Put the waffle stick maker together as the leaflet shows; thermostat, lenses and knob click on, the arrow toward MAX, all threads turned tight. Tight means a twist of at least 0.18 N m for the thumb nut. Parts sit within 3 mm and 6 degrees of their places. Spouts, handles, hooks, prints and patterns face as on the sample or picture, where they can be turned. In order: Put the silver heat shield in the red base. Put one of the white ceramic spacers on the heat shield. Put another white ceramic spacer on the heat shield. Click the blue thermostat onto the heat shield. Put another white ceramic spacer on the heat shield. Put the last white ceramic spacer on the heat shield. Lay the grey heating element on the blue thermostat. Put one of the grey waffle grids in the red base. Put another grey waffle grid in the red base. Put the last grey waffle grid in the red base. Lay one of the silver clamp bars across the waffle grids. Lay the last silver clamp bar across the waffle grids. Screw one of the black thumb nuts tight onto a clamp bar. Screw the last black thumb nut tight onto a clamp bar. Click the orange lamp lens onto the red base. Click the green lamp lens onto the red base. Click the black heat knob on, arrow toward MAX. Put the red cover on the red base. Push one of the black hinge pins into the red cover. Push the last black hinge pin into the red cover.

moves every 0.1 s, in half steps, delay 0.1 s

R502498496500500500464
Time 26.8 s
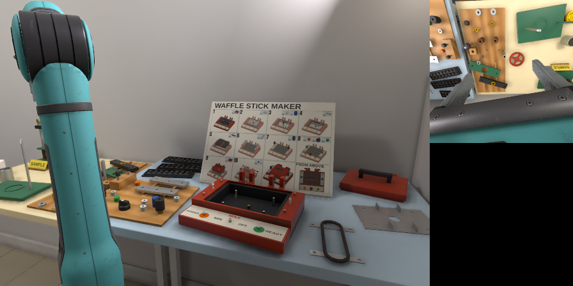C514 R354518489500600500401500514110

R509494496
R520492493
R547494485
R579500477
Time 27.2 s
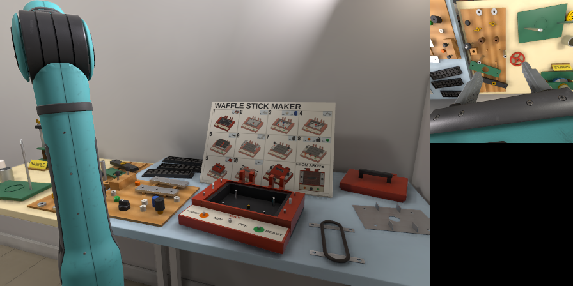C514 R356518489500600500401500514074

R609510468
R629518464500502500500
R639524460
R643528460
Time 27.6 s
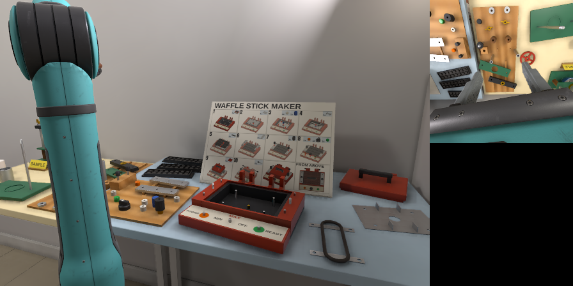C514 R375521484500600500401500515074

R644530458
R646532459501502498500
R646532459
R645532461
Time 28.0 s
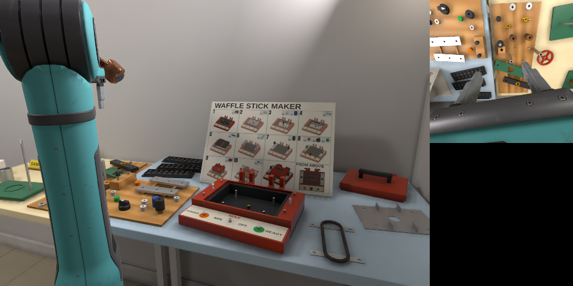C514 R397526478500600500401500516074

R643532460
R643532460501502498500
R644532458
R644532458
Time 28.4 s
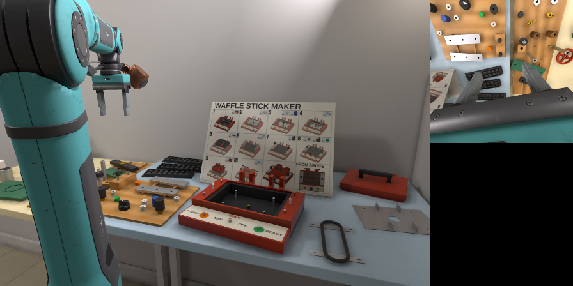C514 R420531472500600500401500517074

R644532458
R645532461
R645532461501502498500
R645532461
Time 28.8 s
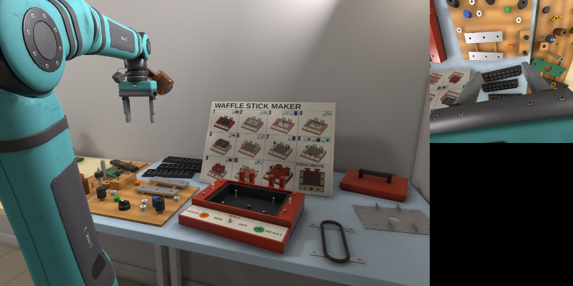C514 R443537465499600500401499517074

R645532461
R643532460
R645532461499502497500
R645532461
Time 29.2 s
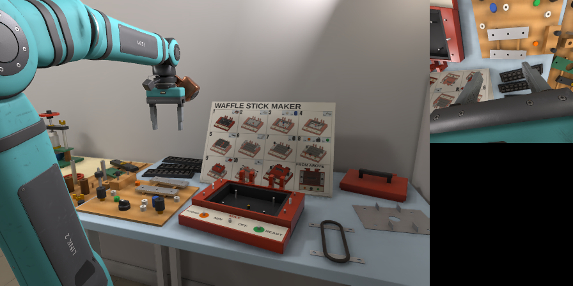C514 R466542459499600500402499518074

R645532461
R645532461
R645532461
R646532459
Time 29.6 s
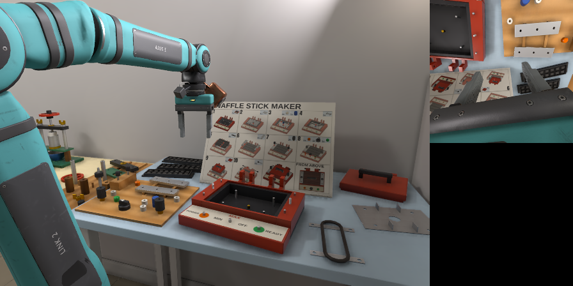C514 R489548453499600500402499519074

R646532459499502497500
R646532459
R645532461
R647532462
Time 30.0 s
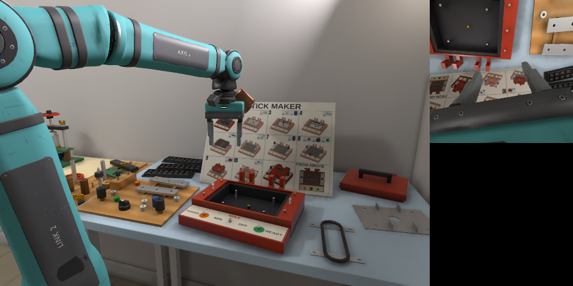C514 R511553447499600500402499520074

R645532461500502500500
R645532461
R645534461
R645532461499502497500
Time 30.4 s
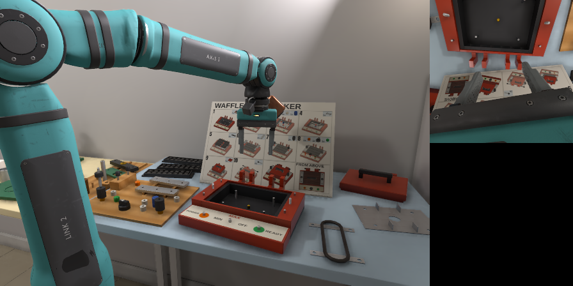C514 R534559441499600501402498521074

R647532462
R647532462
R645532461
R645532461
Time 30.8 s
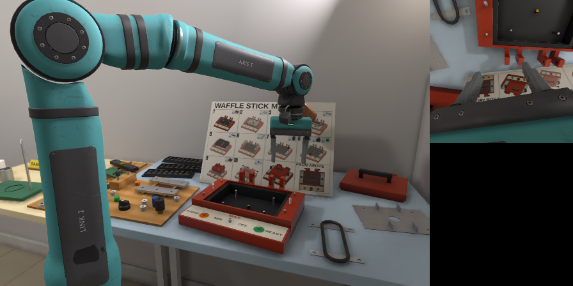C514 R557564435499600500402499521074

R645532461
R645534461498502499500
R645534461
R645534461
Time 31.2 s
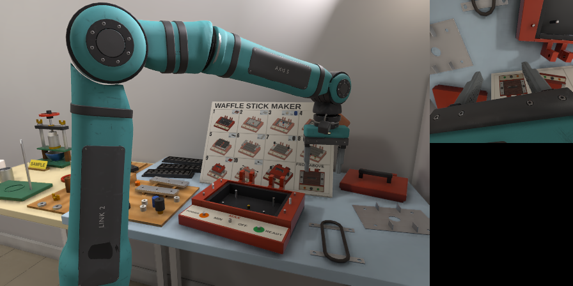C514 R580570429499600500402499522074

R643534460
R642536462501502498500
R635538462
R624542466
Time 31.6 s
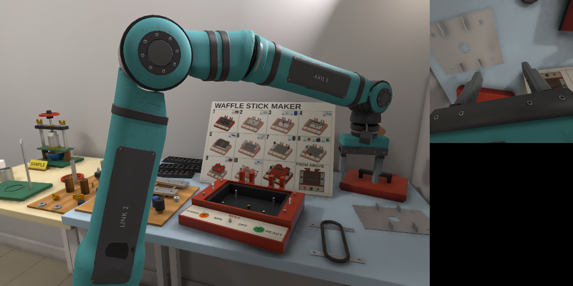C514 R603576423499600500403499523074

R598542472
R565540481
R534528489
R512516495
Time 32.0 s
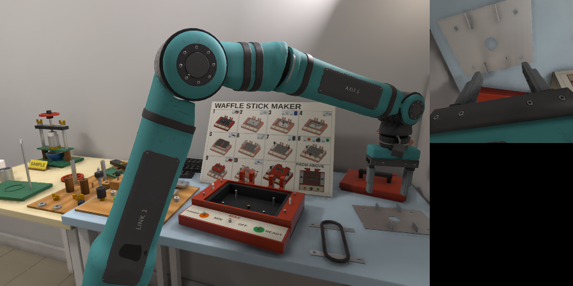C514 R616583420499600500403499523074

hold
hold
hold
hold
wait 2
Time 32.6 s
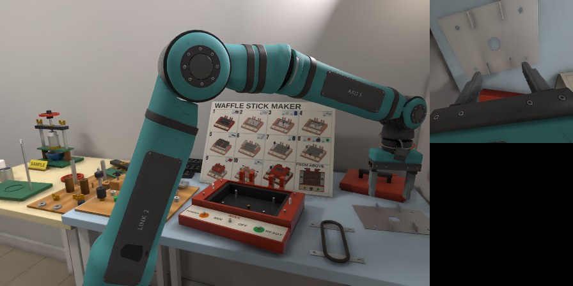C514 R617584420500600500403500523074

R496494498
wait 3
R499498497
R503506499
R507518499
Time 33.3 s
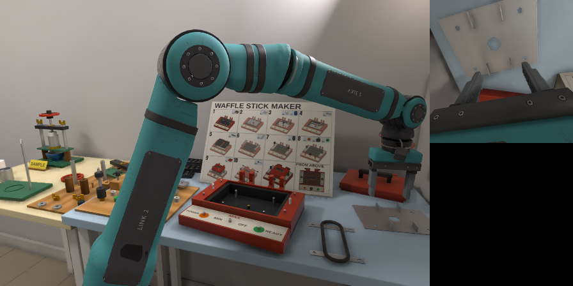C514 R617583420500600500403500523074

R509532500
R506542501
R503544499
R500538500
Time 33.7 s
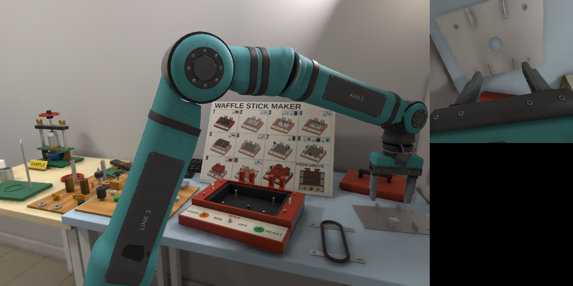C514 R618589420500600500403499523074

R498524499
hold
hold
hold
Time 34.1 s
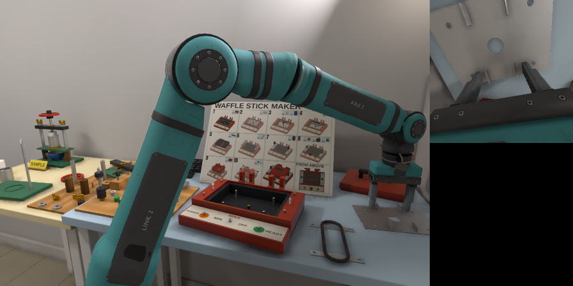C514 R618593420500600500403500523074

R498498499498500499460
R498498499498500499460
R498498499500500500464
hold
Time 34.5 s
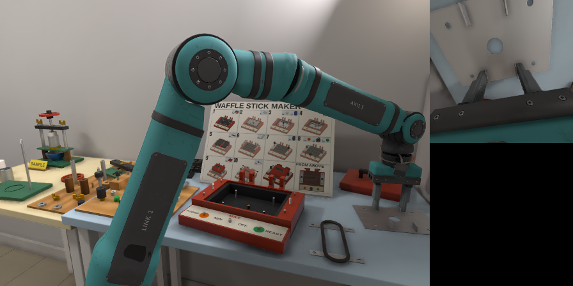C514 R618593420500600500403500523054

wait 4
R498484499
R496468498500502500500
R484436496500504500500
R468412492500506500500
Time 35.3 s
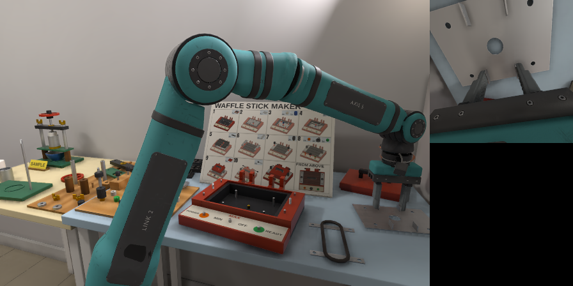C514 R618591420499600500403499524054

R439400487500508500500
R409406482500510500500
R381426480500510500500
R363446479500510500500
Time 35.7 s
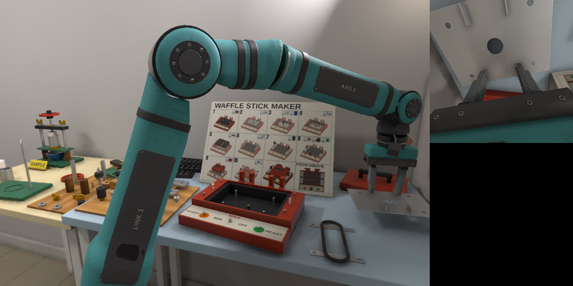C514 R609577418500600500404500528054

R354468483500510500500
R349482488500510500500
R349492497500510500500
R348496503499510502500
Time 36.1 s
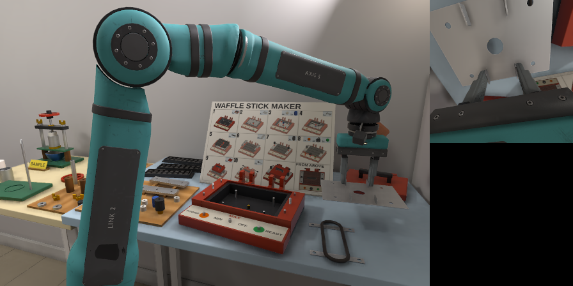C514 R586572416500600500406500533054

R349496513499512502500
R351496523499512502500
R352498533500512500500
R354500541500510500500
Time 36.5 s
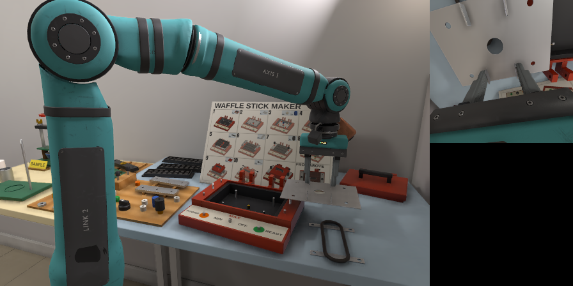C514 R562572418500600500408500539054

R357504549500510500500
R361508554501510503500
R372518555501510503500
R386528549501510503500
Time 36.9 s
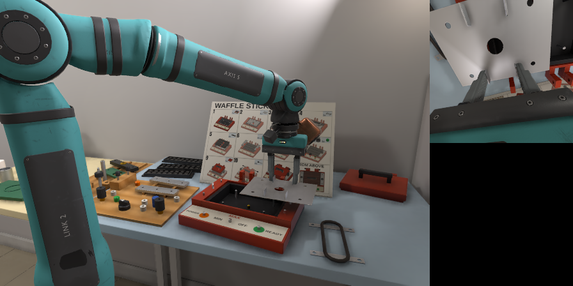C514 R540573426500600499410501544054

R418534537
R451534523
R478524511
hold
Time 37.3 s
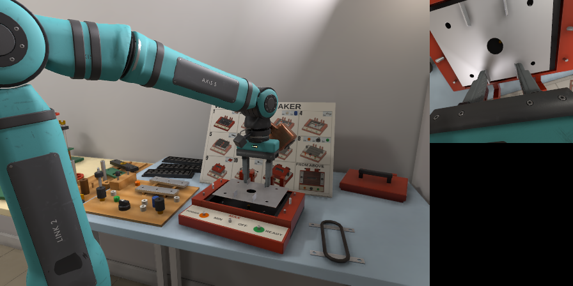C514 R527578432500600499412500548054

hold
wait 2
R498500499
R498506499
R498510499501500498500
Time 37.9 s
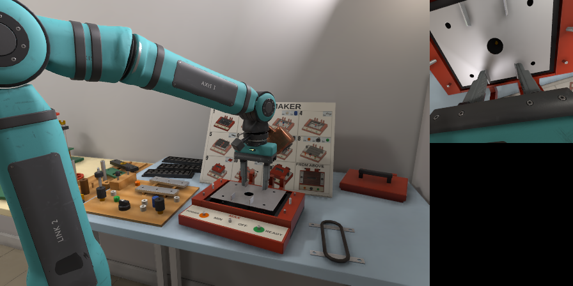C514 R526580432499600500412500548054

R498512499
R498512499
R498512499
R498512499
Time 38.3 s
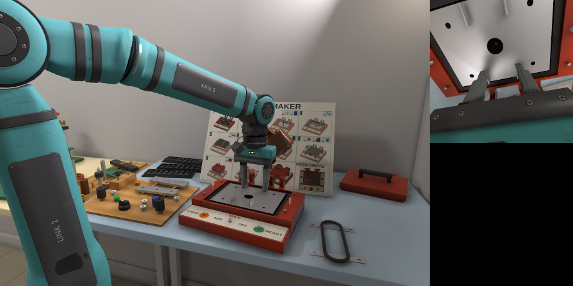C514 R526582432500600500412500548054

R498512499
R499512497
R499514497
R499514497
